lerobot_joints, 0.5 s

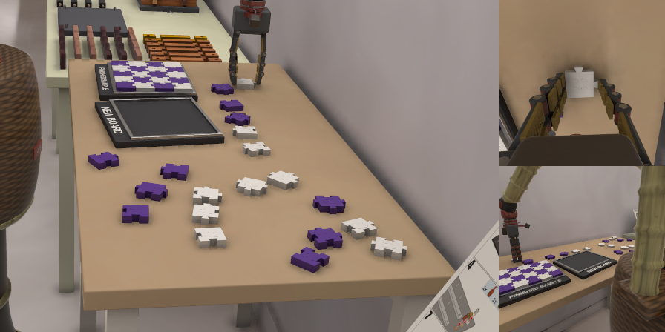R joints -37 49 18 60 0 52 -62, 626 457 30, 0 -1 -100, 98 17 0, 51. Torso joints 265. Base. Camera 667 -1633 659, 0 92 -39, 100 4 9
{"j1.pos": -37.5, "j2.pos": 48.9, "j3.pos": 18.2, "j4.pos": 60.4, "j5.pos": -0.2, "j6.pos": 52.4, "j7.pos": -62.5, "grip.pos": 39, "t1.pos": 264.8, "forward.pos": 0.0, "left.pos": 0.0, "turn_left.pos": 0.0}

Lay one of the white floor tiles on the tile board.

{"j1.pos": -36.6, "j2.pos": 40.7, "j3.pos": 19.7, "j4.pos": 67.1, "j5.pos": -0.1, "j6.pos": 52.4, "j7.pos": -43.8, "grip.pos": 35, "t1.pos": 264.8, "forward.pos": 0.0, "left.pos": 0.0, "turn_left.pos": 0.0}
